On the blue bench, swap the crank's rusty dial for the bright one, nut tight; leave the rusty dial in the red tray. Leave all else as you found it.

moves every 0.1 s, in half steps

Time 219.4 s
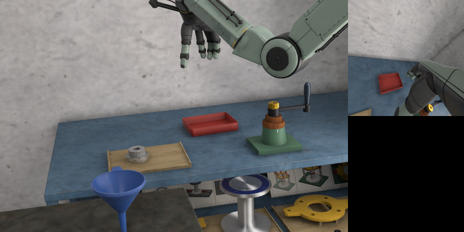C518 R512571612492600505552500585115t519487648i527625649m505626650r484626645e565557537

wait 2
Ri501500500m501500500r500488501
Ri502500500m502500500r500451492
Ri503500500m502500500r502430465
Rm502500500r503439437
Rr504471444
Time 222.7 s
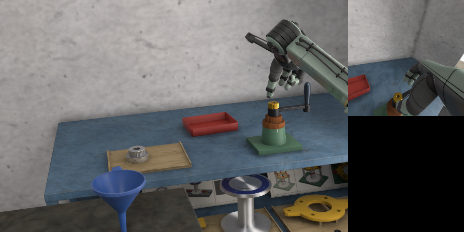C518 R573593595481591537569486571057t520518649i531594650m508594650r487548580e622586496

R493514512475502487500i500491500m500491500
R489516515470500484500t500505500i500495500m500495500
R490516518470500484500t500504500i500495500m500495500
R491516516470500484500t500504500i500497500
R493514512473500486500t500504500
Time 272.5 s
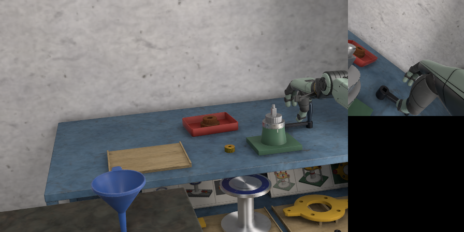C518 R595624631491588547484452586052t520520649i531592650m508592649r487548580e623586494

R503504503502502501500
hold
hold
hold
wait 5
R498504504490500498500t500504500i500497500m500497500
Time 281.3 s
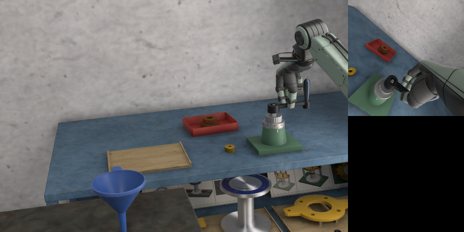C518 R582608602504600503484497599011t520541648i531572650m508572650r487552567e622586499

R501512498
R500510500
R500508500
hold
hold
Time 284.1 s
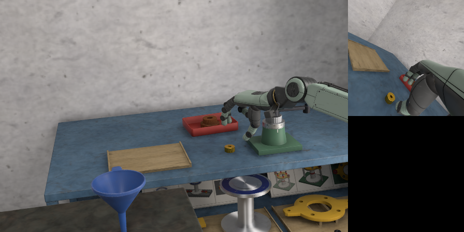C518 R540623594470589535438454563062t519515649i531597650m508597650r487548579e629585487

R490518498503496503500
R494510499
R496504498500498500500
hold
hold
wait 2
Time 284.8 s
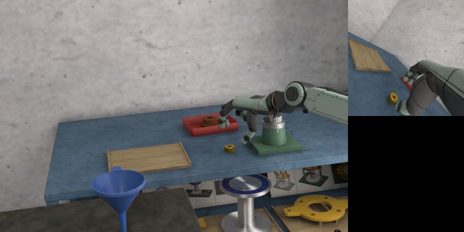C518 R539625594468588535437453561062t519515649i531597650m508597650r487548579e629585488

R497504503493500495500t500505500i500496500m500496500
R493510506486500487500t500506500i500495500m500495500
R488512508480500480500t500506500i500495500m500495500
R486514507475500478500t500504500i500494500m500494500
R486514507473500477500t500504500i500494500m500494500
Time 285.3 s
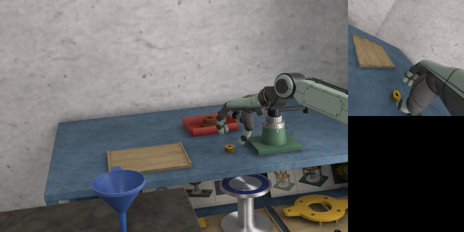C518 R537628594480595522432470567050t520522649i531591650m508591650r487548579e623586495

R488514508474500475500i500494500m500494500
R488514508475500478500t500504500i500494500m500494500
R490512507479500482500t500504500i500494500m500494500
R494516504486500487500t500504500i500494500m500494500
R497520503491500492500t500504500i500494500m500494500
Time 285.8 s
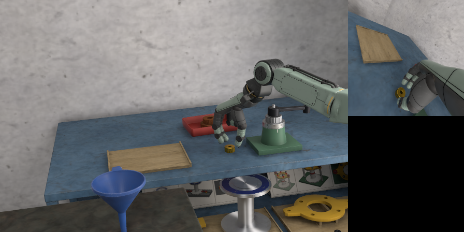C518 R536632595497600503429496570037t520526649i531582650m508582650r487548579e614584508

R497524501495500496500t500505500i500494500m500494500
R500524500t500505500i500494500m500494500
R501514498t500505500i500499500m500494500
Rt500501499i500498499m500499499
Rt501511497i499494498m500495497r500500499
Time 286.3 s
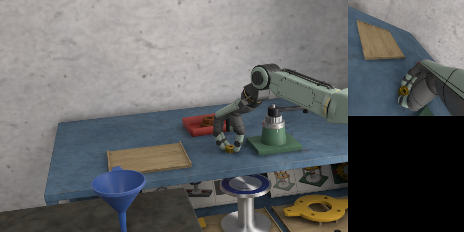C518 R535637595500600500429500570025t520531649i531576650m508575651r487548579e613584509

R500502500t501520494i498488496m499491495r500500496
Ri498490497
Rr500500496
Rt502519495i499490497r500500497
Rt502520495r500500497
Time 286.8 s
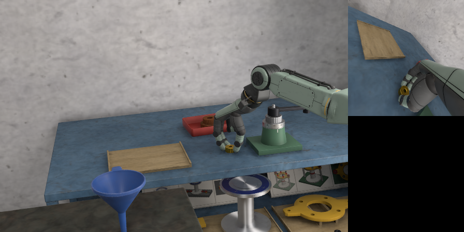C518 R535638595500600500429500570022t519533648i530574650m508574649r487548574e613584509

Rm500491497r500501497
Ri498489497r500501497
R500496500t503521494m500490496r500501497
R500478500t503522494r500501497
R502454501i498488496
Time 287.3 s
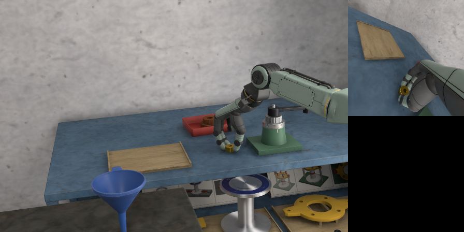C518 R535636595500600500429500570022t520533648i531575650m508574649r487550570e613584509

R510440502t502524493i498487496m500489496r500501498
R523434503t502525492i498486495m499488495r500502499
R541428505t503526492
R558424508r500501499
R566422509
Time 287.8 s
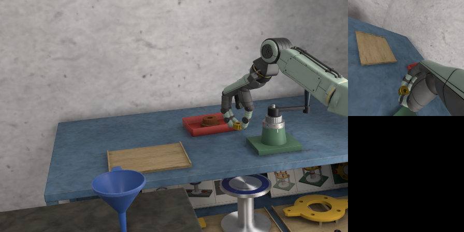C518 R542619596499600500429499570022t520533648i531574650m507574650r487552568e614584509

R567422507
R567422507
R568428510
R568454510
R564482508
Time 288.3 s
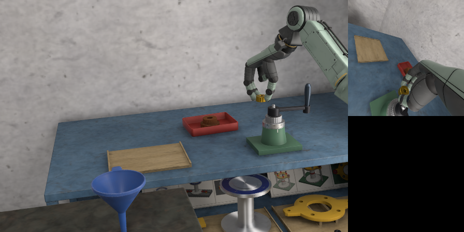C518 R562598599499600500429499570021t520533648i531574650m507574650r487552567e616584512

R548502506
R529510504
R514512502
R506508501
hold
